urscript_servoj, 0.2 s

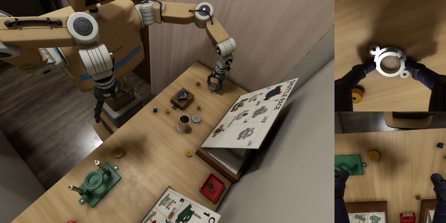R joints 146 16 -116 97 -76 50 75, 368 -175 285, 0 0 -100, 0 100 0, 126, tips 0 -74 146, 0 74 147. L joints 104 40 -127 64 -66 21 -76, 467 442 16, 0 0 -100, 98 -20 0, 45, tips 0 31 146, 0 -30 147. Torso joints 441. Base. Camera 736 -299 832, -35 41 -85, 70 71 6
servoj([2.5439, 0.2708, -2.0293, 1.6874, -1.3223, 0.8647, 1.3132]) # right
rq_move(0) # right
set_thumb([0.000, -0.074, 0.146]) # right
set_index([0.000, 0.074, 0.147]) # right
servoj([1.8071, 0.6936, -2.2178, 1.1135, -1.1570, 0.3623, -1.3247]) # left
rq_move(165) # left
set_thumb([0.000, 0.031, 0.146]) # left
set_index([0.000, -0.030, 0.147]) # left
set_torso([0.441])
set_base([0.000, 0.000, 0.0000])

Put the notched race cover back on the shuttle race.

servoj([1.8066, 0.6939, -2.2181, 1.1123, -1.1556, 0.3625, -1.3256]) # left
rq_move(203) # left
set_thumb([0.000, 0.024, 0.145]) # left
set_index([0.000, -0.022, 0.145]) # left
